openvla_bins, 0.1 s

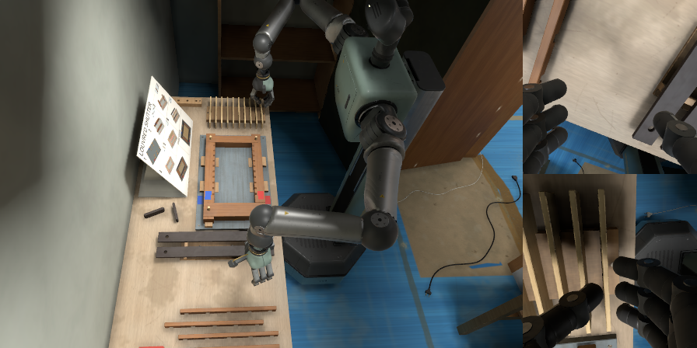R 6 -340 1737, -1 58 82, 100 -7 6, 9, tips 0 -15 143, 23 12 146, 0 12 146, -23 12 146. L -21 300 1211, -8 58 81, -42 -76 50, 72, tips 0 46 145, 23 -44 147, 0 -44 146, -23 -44 147. Base. Camera 1289, 9 -59 -81

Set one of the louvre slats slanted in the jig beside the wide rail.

129 125 133 128 131 129 27 128 128 128 128 128 128 128 128 128 128 128 128 128 128 128 128 128 128 146 128 128 128 128 128 128 128 128 128 128 128 128 128 128 128
